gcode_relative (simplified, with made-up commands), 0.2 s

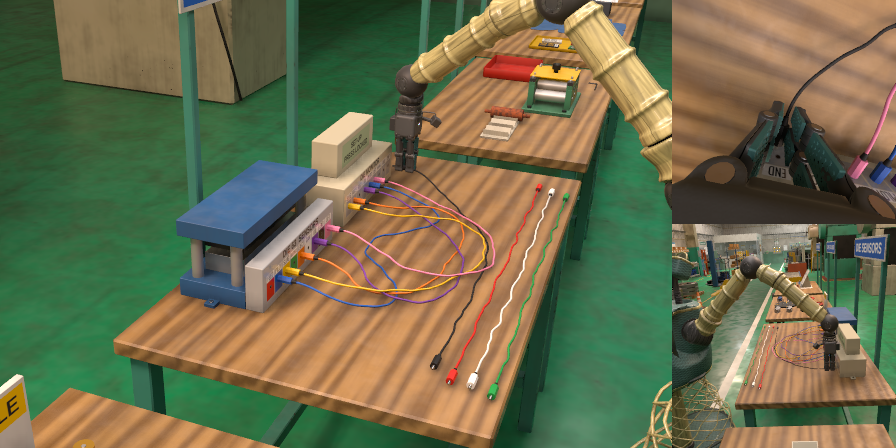R 468 -881 904, 1 0 -100, 66 75 0, 13. Base. Camera 1402 1055 1715, -32 -85 -42, -94 34 2

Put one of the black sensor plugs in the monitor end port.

G91 G1 X0.4 Y1.3 Z0.9 A0.0 B0.0 C0.0 S0.0
